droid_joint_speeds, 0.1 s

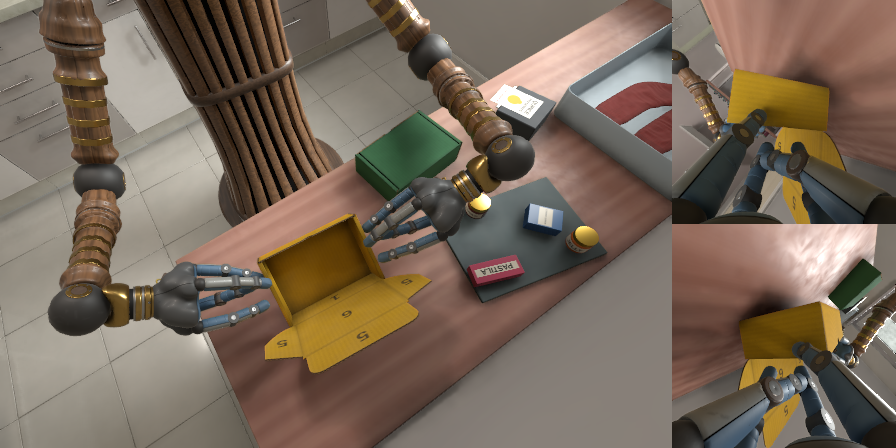R joints 56 31 -53 97 84 -92 -62, 682 -185 901, 14 85 -52, 8 51 86, 0, tips 0 27 161, 24 5 187, -1 35 190, -32 4 189. L joints 46 42 -59 87 93 -88 -68, 703 104 902, -6 -85 -52, 3 52 -86, 0, tips 0 -28 159, 41 -6 191, -1 -36 190, -32 -4 190. Torso joints 303. Base. Camera 960 -72 1575, -44 14 -89, 43 90 -8

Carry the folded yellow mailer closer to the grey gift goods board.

[0.23, -0.33, -0.08, 0.21, -0.19, -0.09, -0.07, 1.00, 0.000, 0.000, 0.000, 0.000, 0.000, 0.000, 0.000, 0.000, 0.000, 0.000, 0.000, 0.000, 0.23, -0.26, -0.11, 0.22, -0.15, -0.07, -0.04, 1.00, 0.000, -0.003, 0.010, -0.016, 0.007, 0.001, 0.000, 0.000, 0.000, 0.000, 0.000, 0.000, 0.000, 0.000, 0.000, 0.00]
